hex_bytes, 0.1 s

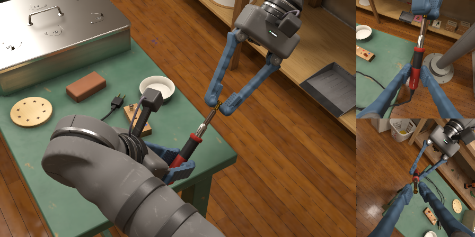R 91 542 543, -51 70 -50, -84 -54 10, 15. L 25 625 477, 51 71 49, 69 0 -72, 19. Camera 1627, 3 73 68, 100 -4 0

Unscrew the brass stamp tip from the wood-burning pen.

800800800804808A9AE17800800800800800800FF3
